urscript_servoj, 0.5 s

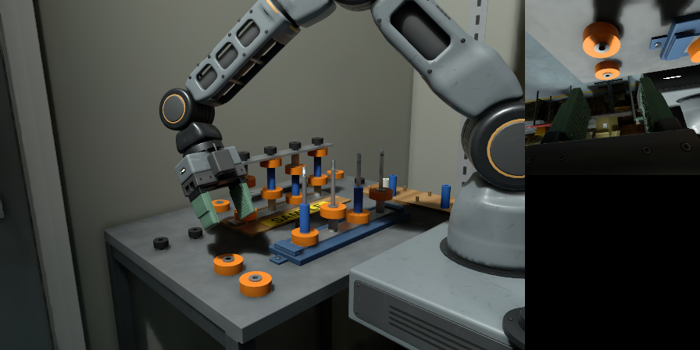R joints -33 35 96 17 78 25, 369 263 954, -54 0 -84, 0 -100 1, 60. Torso joints 506. Base. Camera -170 634 1182, 75 -62 -25, -64 -77 -3
servoj([-0.5714, 0.6145, 1.6681, 0.2986, 1.3648, 0.4346])
rq_move(93)
set_torso([0.506])
set_base([0.000, 0.000, 0.0000])

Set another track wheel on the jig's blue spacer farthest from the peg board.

servoj([-0.5794, 0.6793, 1.6588, 0.3092, 1.3045, 0.4226])
set_base([0.000, 0.000, 0.0002])
